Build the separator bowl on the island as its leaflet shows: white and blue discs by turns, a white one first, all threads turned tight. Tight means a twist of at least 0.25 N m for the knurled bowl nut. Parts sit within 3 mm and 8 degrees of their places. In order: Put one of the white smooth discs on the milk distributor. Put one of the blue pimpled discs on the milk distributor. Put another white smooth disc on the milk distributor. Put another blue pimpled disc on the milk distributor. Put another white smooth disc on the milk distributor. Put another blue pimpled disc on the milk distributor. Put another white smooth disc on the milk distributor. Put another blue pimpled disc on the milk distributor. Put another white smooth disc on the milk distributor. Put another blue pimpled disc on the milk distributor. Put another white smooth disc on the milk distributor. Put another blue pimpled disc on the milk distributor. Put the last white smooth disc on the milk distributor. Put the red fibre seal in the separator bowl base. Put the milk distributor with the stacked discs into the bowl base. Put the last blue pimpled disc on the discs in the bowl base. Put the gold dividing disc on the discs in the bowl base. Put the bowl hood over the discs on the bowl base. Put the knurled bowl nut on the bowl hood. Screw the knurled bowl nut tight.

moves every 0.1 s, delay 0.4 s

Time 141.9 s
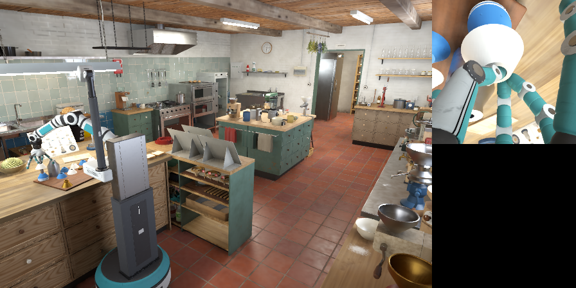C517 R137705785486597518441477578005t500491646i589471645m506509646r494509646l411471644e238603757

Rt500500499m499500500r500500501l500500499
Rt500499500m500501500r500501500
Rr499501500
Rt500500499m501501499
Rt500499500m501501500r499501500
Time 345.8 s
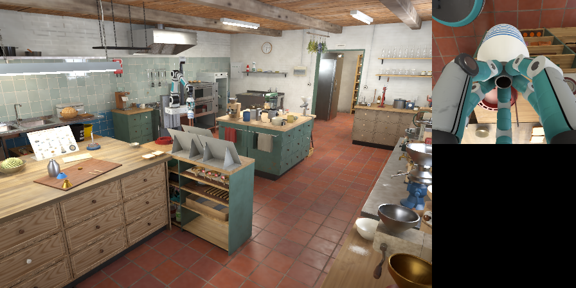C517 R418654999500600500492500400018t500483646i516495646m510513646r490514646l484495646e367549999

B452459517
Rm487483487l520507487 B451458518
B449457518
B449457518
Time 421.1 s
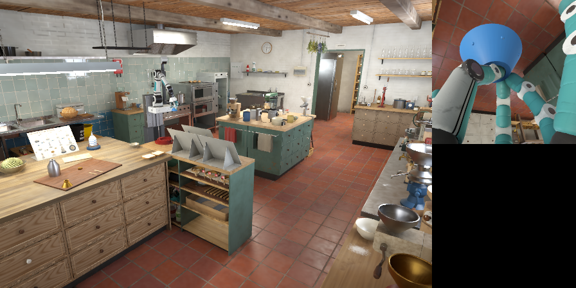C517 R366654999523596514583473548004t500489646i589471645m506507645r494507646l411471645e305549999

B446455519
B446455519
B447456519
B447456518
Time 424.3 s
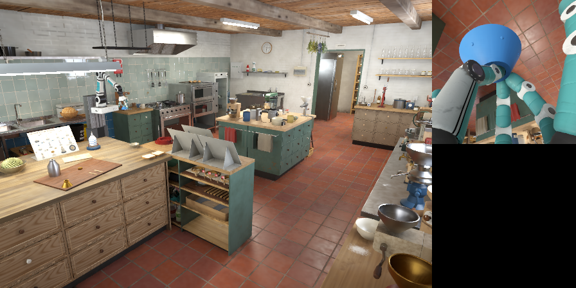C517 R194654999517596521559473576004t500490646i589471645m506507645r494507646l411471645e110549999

B490492503
B493494503
B495496502
Rt499507496
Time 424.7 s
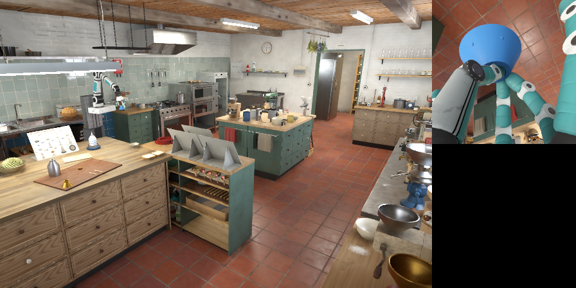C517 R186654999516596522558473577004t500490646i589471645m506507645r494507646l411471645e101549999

Rt499507496
Rt499507496
Rt499507496r502496498
Rt499507496
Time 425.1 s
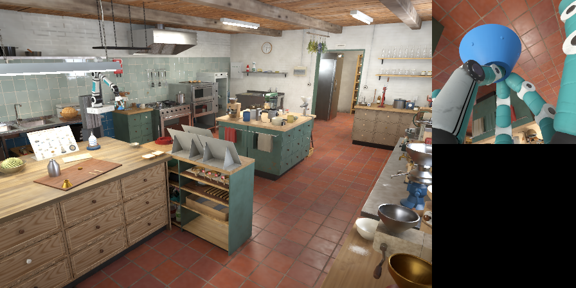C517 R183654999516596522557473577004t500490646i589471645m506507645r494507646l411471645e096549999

Rt499507496
Rt499507496r502495497
Rt499507496
Rt499507496
Rt499507496
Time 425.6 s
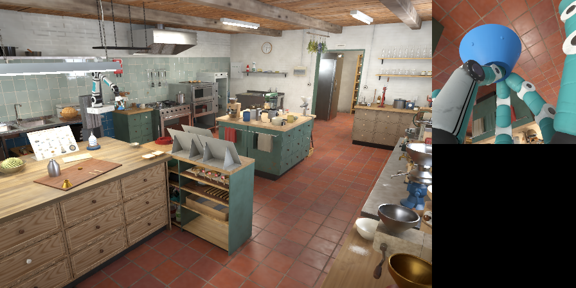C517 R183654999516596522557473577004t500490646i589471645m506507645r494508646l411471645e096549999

Rt499507496
Rt499507496 B501498499
Rt499507496 B504492495
Rt499507496 B508484489
Rt499507496 B513475483
Rt499507496 B517467477
Rt499507496 B520460473
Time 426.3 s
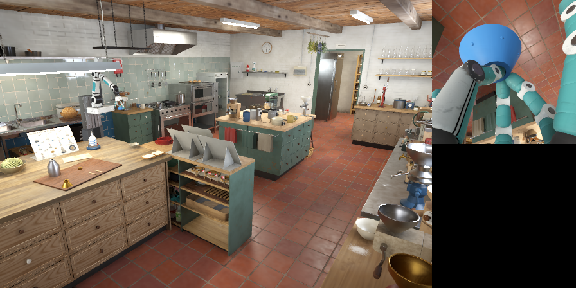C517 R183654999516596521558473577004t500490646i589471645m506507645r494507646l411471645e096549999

Rt499507496 B522454469
Rt499507496 B524449465
Rt499507496 B526445462
Rt499507496 B528441460
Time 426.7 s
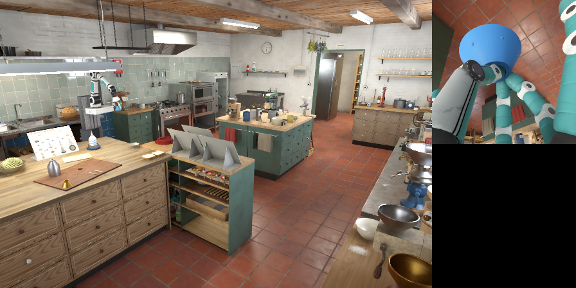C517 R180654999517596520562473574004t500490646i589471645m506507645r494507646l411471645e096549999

Rt499507496 B529439459
Rt499507496 B529439458
Rt499507496 B528440459
Rt499507496 B527443460
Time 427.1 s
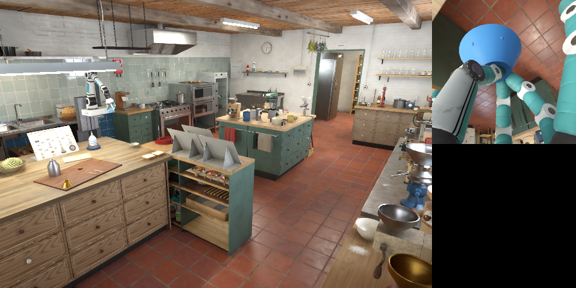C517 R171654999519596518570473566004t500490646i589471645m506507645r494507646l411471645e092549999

Rt499507496 B526446463
Rt499507496 B524450466
Rt499507496m497495497 B522455469
Rt499507496 B519462473
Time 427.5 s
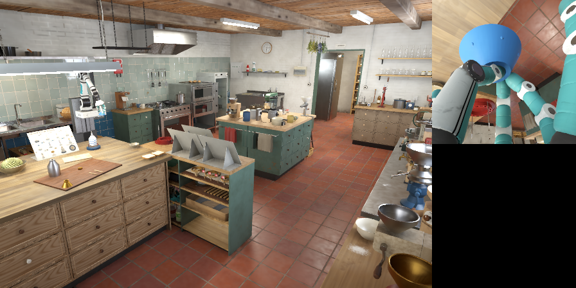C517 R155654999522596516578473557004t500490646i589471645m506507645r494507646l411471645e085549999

Rt499507496 B515470479
Rt499507496 B511478485
Rt499507496 B507486490
Rt499507496 B503494495
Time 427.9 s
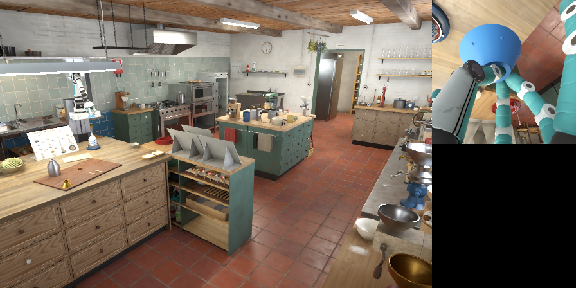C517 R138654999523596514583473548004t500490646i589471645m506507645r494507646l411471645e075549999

Rt499507496
Rt499507496
Rt499507496
Rt499507496
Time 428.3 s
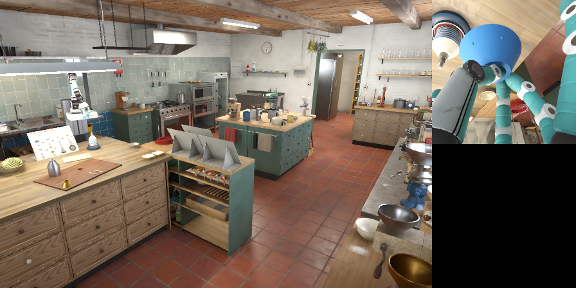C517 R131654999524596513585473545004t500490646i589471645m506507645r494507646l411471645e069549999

Rt499507496
Rt499507496
Rt499507496
Rt499507496
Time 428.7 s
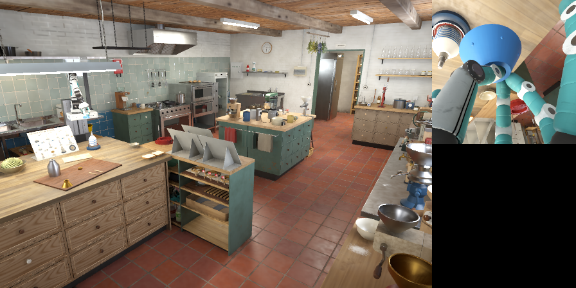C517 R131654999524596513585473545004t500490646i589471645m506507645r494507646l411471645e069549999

Rt499507496
R499500499t499507496
R505503491t499507496
R512508481t499507496
R519513471t499507496
R523516464501500499500t499507495
R525518461t499507495
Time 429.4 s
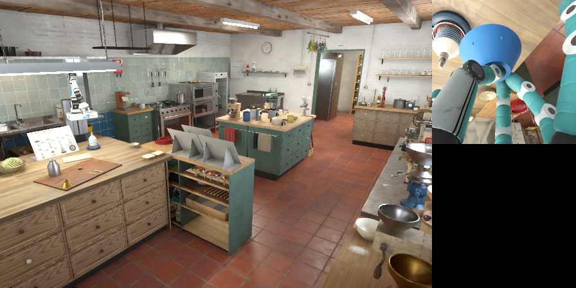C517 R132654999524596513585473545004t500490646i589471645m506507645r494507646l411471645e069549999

R525518461t499507496
R525517462499501498500t499508496r502496498
R524517462t499508496
R522522465500500499500t499508496
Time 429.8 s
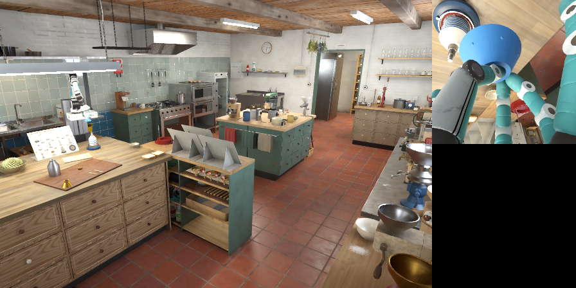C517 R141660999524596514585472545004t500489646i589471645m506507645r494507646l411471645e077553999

R519527471500500499500t499507496
R511532482t498507496
R503534494t498507496m498495497
R499529500t498507496
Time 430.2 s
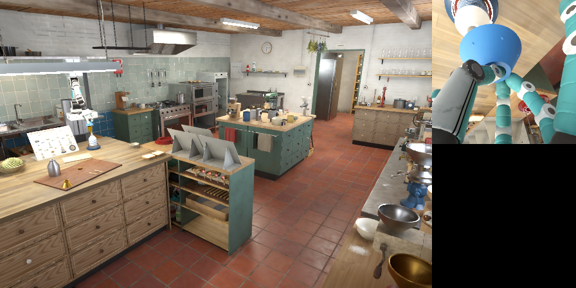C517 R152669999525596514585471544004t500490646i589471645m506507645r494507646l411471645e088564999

R498520501t498507496
R499510500t498507496
Rt498507496
Rt498507496
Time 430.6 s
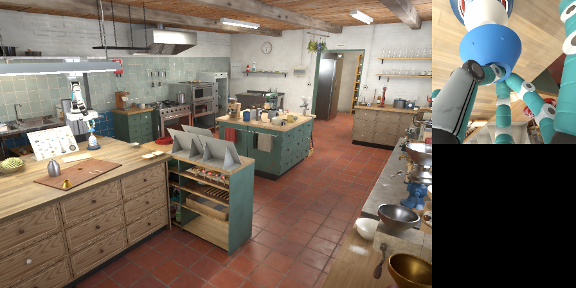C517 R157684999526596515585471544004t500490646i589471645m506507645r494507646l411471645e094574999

Rt498507496r502495497
Rt498507496
Rt498507496
Rt499504498m499497499r501498499
Rt500501500m500499500r500499500
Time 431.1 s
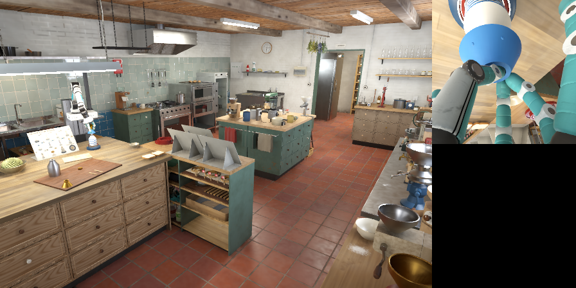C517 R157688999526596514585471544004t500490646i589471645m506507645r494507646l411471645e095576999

Rt500499500m500501500r500501500
Rr499501500
Rt500499499m501501499
Rr499501500
Rt500496500m503503500r498504500
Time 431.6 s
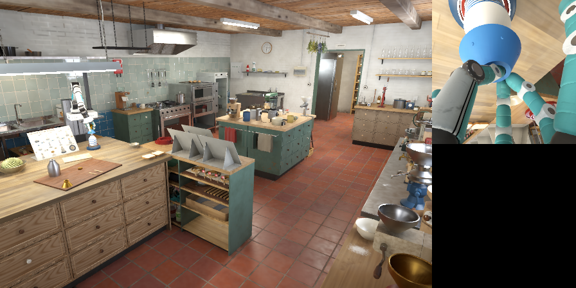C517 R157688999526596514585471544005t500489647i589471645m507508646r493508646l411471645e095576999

Rt500495500i511496494m502504501r497505500l489496494
Ri513496492m502504501l484495491
Ri516495490m501503501l483494489
Rt500497501i514495490m501502501l488496491
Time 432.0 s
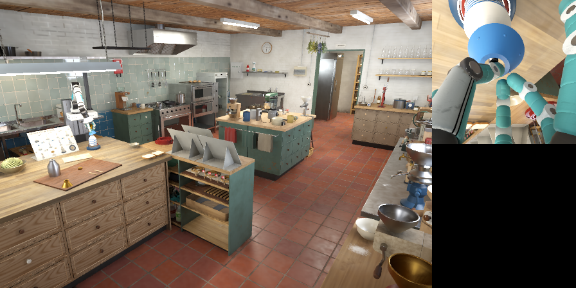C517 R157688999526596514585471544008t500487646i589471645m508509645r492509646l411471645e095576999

Ri511496492l491497493
Rr500501500l494498495
Ri503499497m500501500
hold
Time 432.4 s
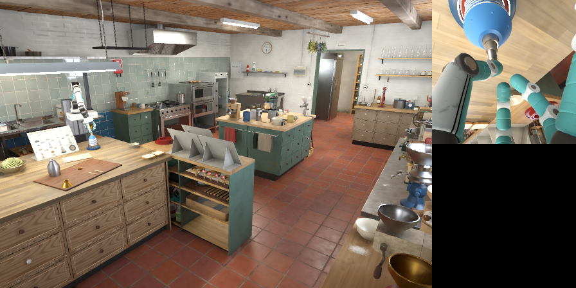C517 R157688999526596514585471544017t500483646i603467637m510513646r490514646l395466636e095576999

R498494501t500497502i501500499
R498482501i503499497
R496470505499502500500t500500501
R490463514498507499500t500502499
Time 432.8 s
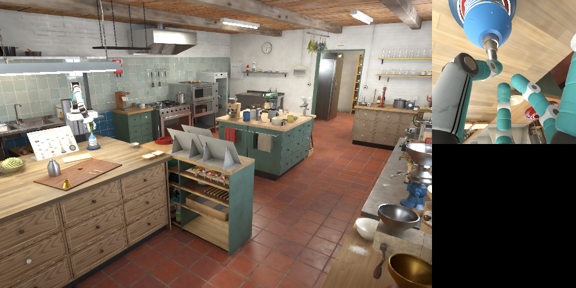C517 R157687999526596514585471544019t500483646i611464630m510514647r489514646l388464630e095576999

R483463524496513499500
R477470532494518499500
R475476537494520498500
R475478538494520498500
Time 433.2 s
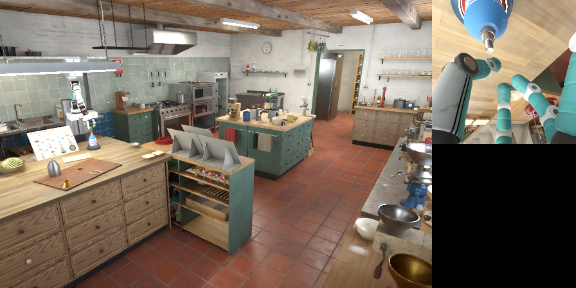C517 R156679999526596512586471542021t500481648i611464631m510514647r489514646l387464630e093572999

R477481535495519499500
R480484529496515500500
R486489519497510500500
R493495508499505500500
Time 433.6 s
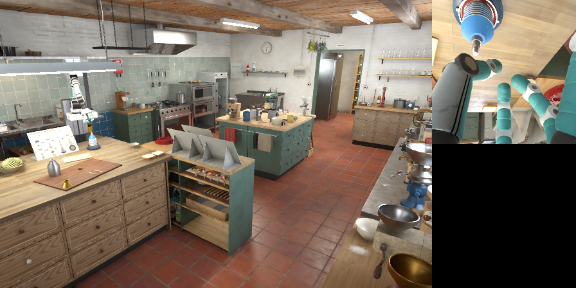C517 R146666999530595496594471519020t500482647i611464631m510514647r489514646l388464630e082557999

hold
R499500499
hold
Rt500497501i501500498m502502501r498502501l501500500
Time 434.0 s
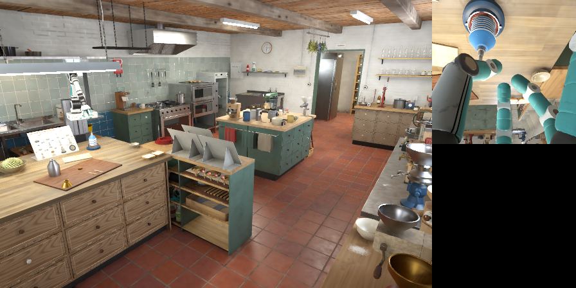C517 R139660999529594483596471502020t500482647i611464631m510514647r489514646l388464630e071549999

Rt500481506i495502504m511515506r489515506l506502506
Rt500460507i486505510m526536507r474536507l515505511
Rt500445502i480506512m536549500r464549501l522507514
Rt500452496i483505509m532544494r469544494l521507512
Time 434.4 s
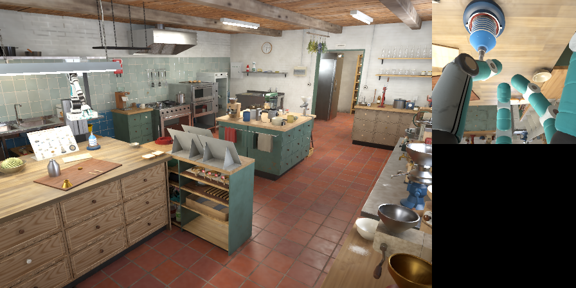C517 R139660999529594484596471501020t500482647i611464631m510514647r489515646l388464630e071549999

Rt500466493
Rt500482494r491512495
Rt500492497
hold
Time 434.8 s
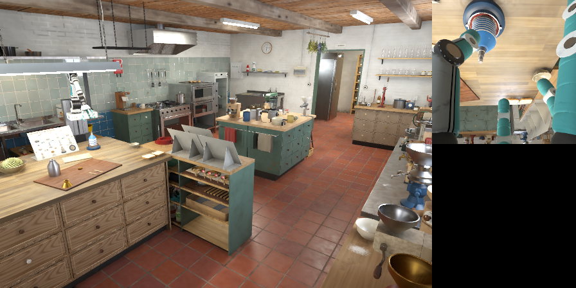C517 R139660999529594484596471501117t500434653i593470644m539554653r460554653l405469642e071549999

R496496506499503500500t500509500i496501500m499498500r502498500l503501500
R489491516497508499500t500513500i493502500m496495500r504495500l506502500
R483486524496512499500t500512500i491503500m495493500r506492500l509503500
R481484527495514499500t500508500i491503500m494492500r506492500l510503500
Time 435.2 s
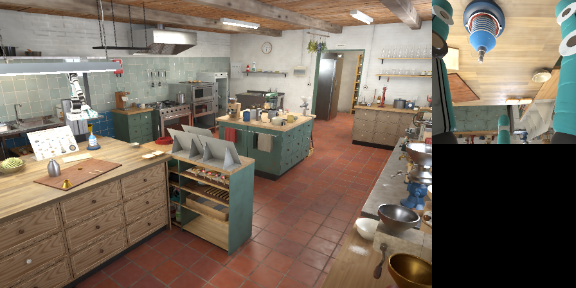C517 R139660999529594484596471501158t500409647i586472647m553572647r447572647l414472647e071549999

R485487521496512499500t500506500i491503500m494492500r506492500l510503500
R493494510t500505500i490504500m494491500r506492500l510503500
Rt500504500i490504500m494492500r506491500l510503500
Rt500505500i490503500m494492500r506491500l510503500
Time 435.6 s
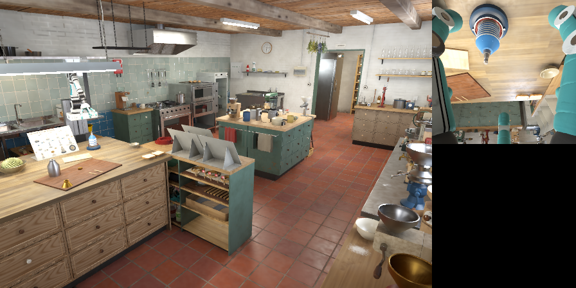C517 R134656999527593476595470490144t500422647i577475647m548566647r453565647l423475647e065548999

Rt500506500i490503500m494492500r506491500l510503500
Rt500507500i490503500m494491500r506491500l511504500
Rt500507500i490503500m494491500r507491500l511504500
Rt500508500i489504500m493491500r507491500l511504500
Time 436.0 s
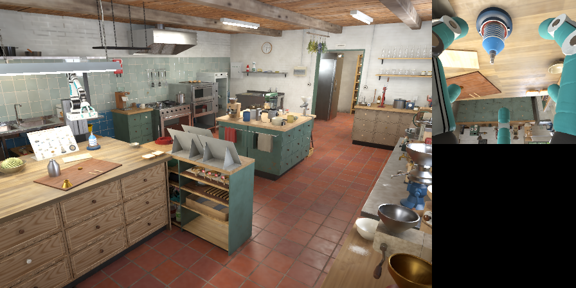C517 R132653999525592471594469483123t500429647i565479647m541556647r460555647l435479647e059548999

Rt500508500i489504500m493491500r507491500l511503500
Rt500508500i489504500m493491500r507491500l511503500 B498504504
Rt500509500i489503500m493491500r507491500l511503500 B494510509
Rt500510499i489503499m493490499r507490499l511504499 B490516515
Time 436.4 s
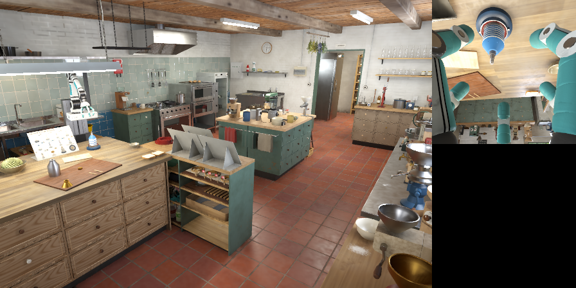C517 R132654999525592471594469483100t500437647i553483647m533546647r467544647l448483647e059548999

Rt500510499i489504499m493490499r507491499l511504499 B486521520
Rt500511500i494502500m497495500r503495500l505502500 B483526525
Rt500511500i495502500m497496500r503496500l504501500 B480531529
Rt500511500i497501500m498497500l502501500 B478535533
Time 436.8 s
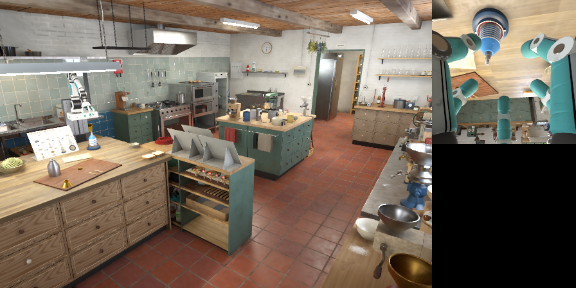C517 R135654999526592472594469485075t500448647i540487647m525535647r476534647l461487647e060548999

Rt500502500i495502499m497495499r503496499l505502499 B475538536
Rt500500501i499500500m500499500r500499500l501500500 B473540539
Rt500502500m499500500 B472542541
R498499500t500504499i496501499m497497499r502497499l504501499 B471544542
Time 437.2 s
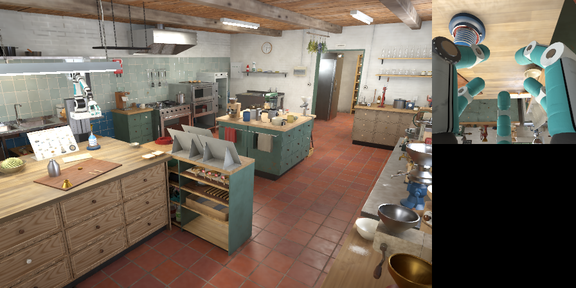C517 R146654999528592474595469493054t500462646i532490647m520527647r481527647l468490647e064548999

Rt500501499i501500500m500501500r500501500l499500500 B471544542
Rt500501500r499502500 B472544542
Rt500501501r499502501 B472542541
B473540539
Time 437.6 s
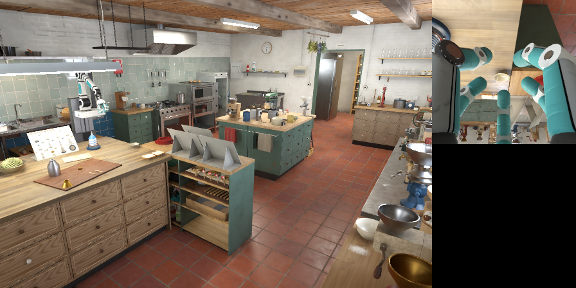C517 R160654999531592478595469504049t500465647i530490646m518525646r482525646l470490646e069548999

B475537536
Rt500501500 B478534532
B481530529
B484526524
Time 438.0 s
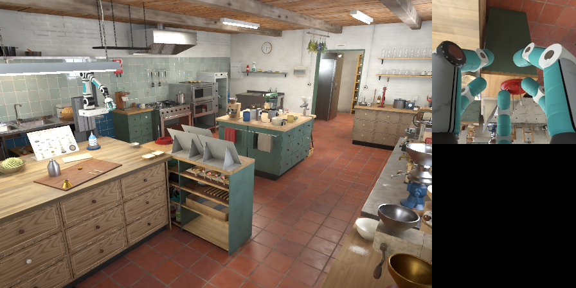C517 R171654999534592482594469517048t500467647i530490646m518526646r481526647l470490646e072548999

B487520519
B491515514
B495509509
hold
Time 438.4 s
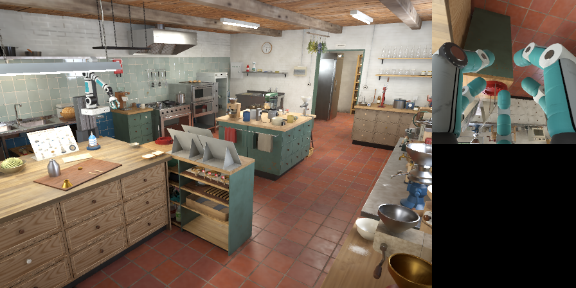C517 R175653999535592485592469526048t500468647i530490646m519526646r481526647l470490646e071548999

B501501500
B504503498
B507506497
B510508497
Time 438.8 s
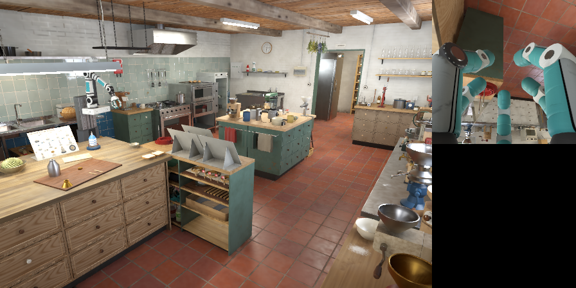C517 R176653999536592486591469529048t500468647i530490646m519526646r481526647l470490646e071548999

B512510496
B515512495
B518514494
B520516493
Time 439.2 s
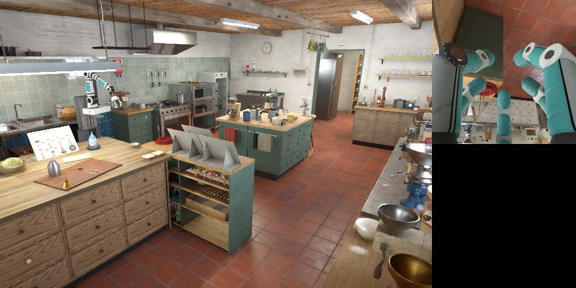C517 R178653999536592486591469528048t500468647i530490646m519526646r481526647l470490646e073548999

B522518492
B525519491
B528521490
B530524490
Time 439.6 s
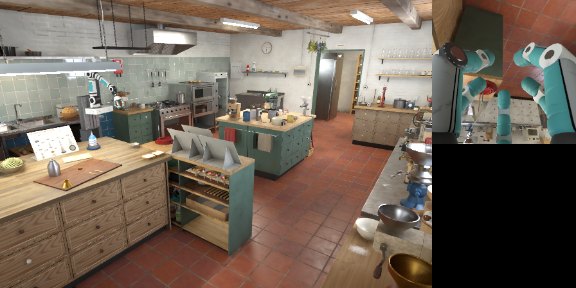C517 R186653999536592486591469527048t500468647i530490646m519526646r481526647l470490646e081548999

B532526489
B534527488
B537529488
B539531487
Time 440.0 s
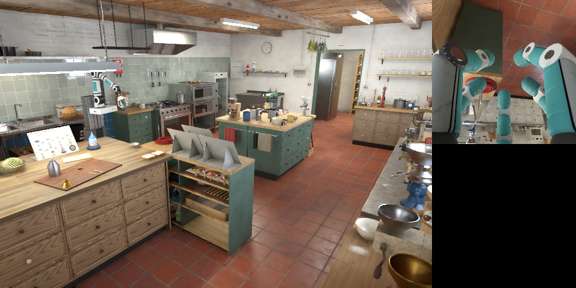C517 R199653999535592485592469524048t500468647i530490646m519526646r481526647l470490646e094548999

B541532486
B543533485
B545535485
B546536484
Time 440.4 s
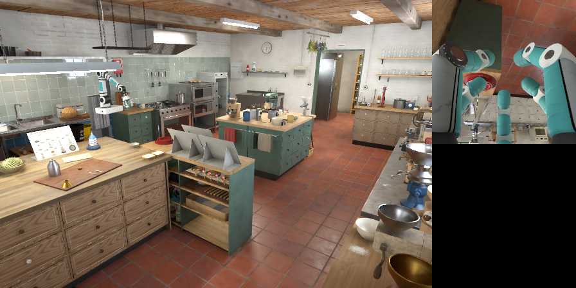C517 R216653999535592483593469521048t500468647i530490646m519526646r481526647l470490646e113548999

B548537484
B549539483
B551540482
B552541482
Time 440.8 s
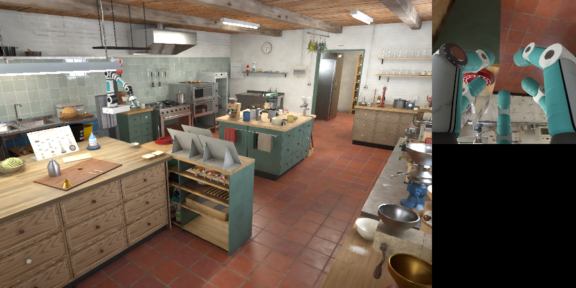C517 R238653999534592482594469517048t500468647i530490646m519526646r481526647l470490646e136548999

B554542482
B555542482
B556543481
B556544481
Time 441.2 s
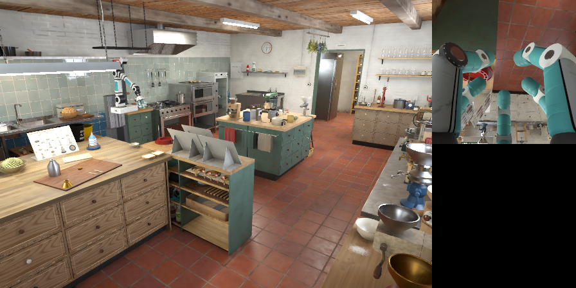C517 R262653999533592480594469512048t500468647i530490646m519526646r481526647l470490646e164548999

B557544480
B558545480
B558546480
B559546480
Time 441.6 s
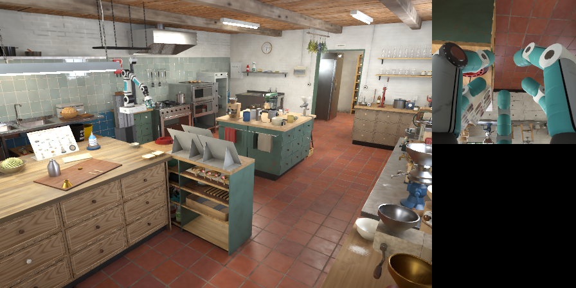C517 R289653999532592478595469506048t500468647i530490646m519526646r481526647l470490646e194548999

B559545480
B559545480
B559546480
B559546480
